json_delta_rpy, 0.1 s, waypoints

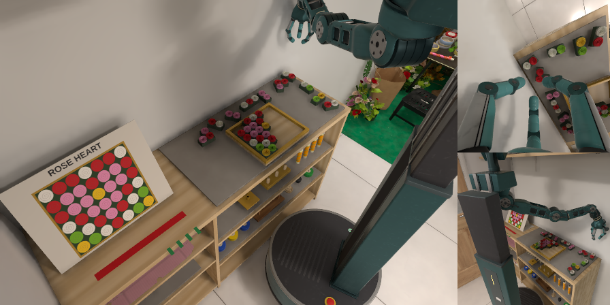R 439 -536 996, 0 0 -100, -22 98 0, 35, tips 0 -26 152, 23 13 152, -22 13 152. Base. Camera 129 765 1731, 29 -58 -76, -89 -45 0

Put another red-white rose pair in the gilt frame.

{"arm": {"position": {"x": -0.2, "y": 0.0, "z": -35.5}, "rotation": {"roll": -0.1, "pitch": -0.2, "yaw": -0.2}, "thumb": {"thumb_x": 0.0, "thumb_y": 0.6, "thumb_z": 0.0}, "index": {"index_x": -1.3, "index_y": -0.6, "index_z": 0.2}, "middle": {"middle_x": 0.0, "middle_y": -0.4, "middle_z": -0.1}}}
